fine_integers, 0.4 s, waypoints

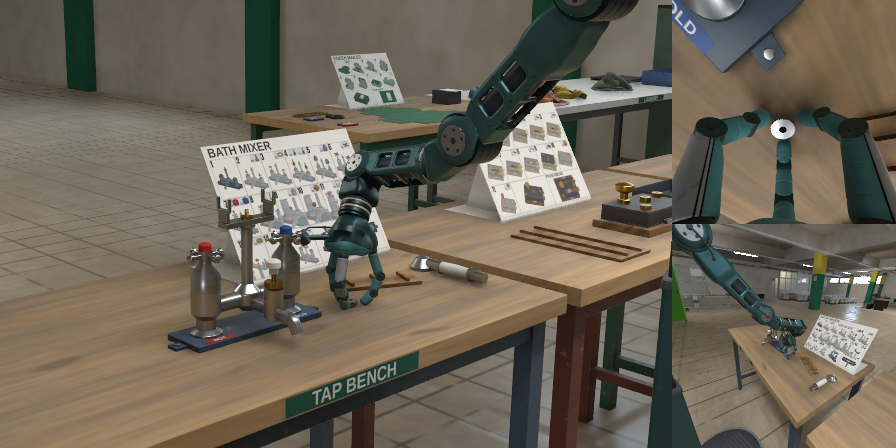R 518 -99 877, 0 0 -100, 6 -100 0, 38, tips 0 -27 153, 24 14 153, -24 14 153. Base. Camera -235 1568 1465, 41 -88 -24, -90 -43 1
51784,-9893,87702,31400,992,57,3796,0,-2726,15254,2373,1370,15263,-2354,1359,15271,0,0,0

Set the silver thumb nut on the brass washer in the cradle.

51792,-9887,87693,31404,990,52,2066,0,-1826,15256,1524,869,15273,-1505,858,15281,9,0,-2
